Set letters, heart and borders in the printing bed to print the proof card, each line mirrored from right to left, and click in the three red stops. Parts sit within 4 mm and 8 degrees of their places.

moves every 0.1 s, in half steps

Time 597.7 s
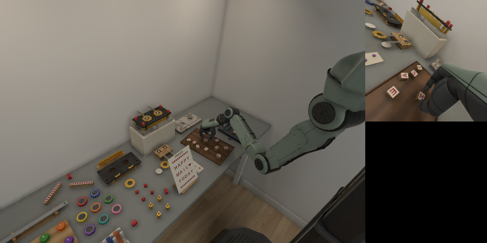C539 R555724488500600500411500545015t520532649i520580650m508552589r486548579e614677399

R499520498
R500508500
hold
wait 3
Rt500503500i500496500
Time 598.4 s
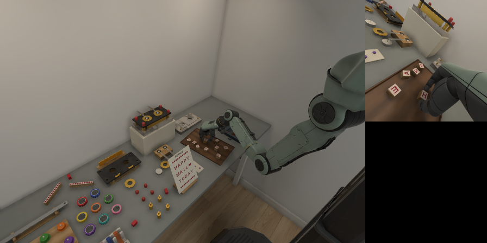C539 R555727488500600501411500545015t520532649i520580650m508552589r486548579e614677398

R499502498498500501500t500505500i501494500
Ri501494500
Rt500504500i501495500
Rt500504499i500495499
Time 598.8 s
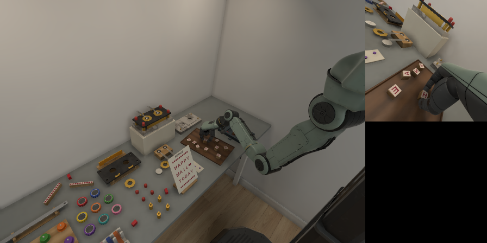C539 R555727488499600500411499545009t520536649i521576651m508552589r486548579e614677398

Rt501509498i501490497m500500497r500500497
Rt501513496i502486495m500500496r500500496
R502496499m500500496
R502474499t501516496i502486496m500500496r500500497
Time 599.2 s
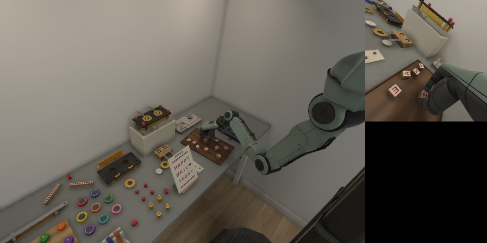C539 R555726488499600500411500545008t519536648i521574650m508553585r486548576e614677398

R502448503m500500496r500500497
R516422513500502500500t502515496m500500496r500500497
R536410525499504498500m500500496r500501497
R564426549498508497500
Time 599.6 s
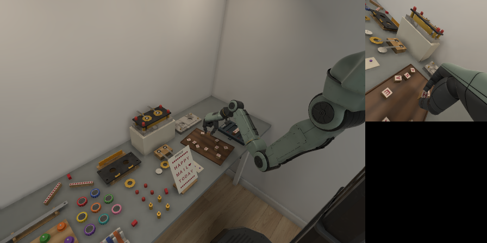C539 R559711490500600500411499546007t519537649i521575650m509553580r486549572e614676402

R588454568495512497500m500500497r500501497
R598480578495514497500
R602498580493516495500m500501498r500501497
R602506577495516494500
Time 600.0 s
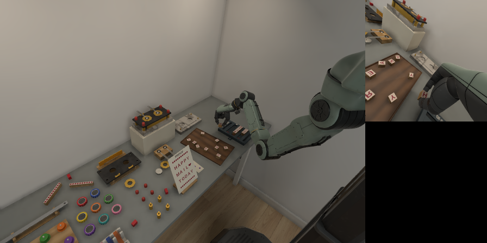C539 R579706506502600496417504555008t519537649i521575650m509553577r486550569e618671414

R602506577498516494500
R602510577498516494500
R601514576498516494500
R596522569499514493500
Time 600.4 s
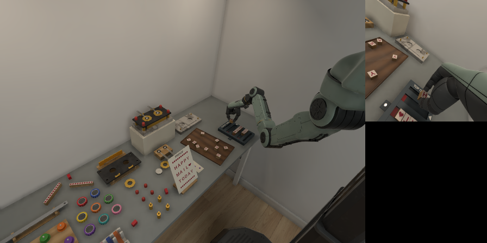C539 R605709525505600492425509566008t519537649i521575650m509554576r486551568e625664427

R584532561502512493500
R553542537502508496500
R518546513
R500532500503502498500
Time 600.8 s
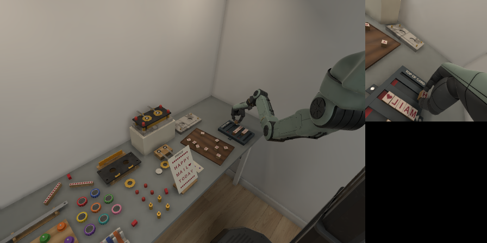C539 R615718532507599492428511569008t519537649i521575650m509554576r486551568e630659433

hold
hold
hold
hold
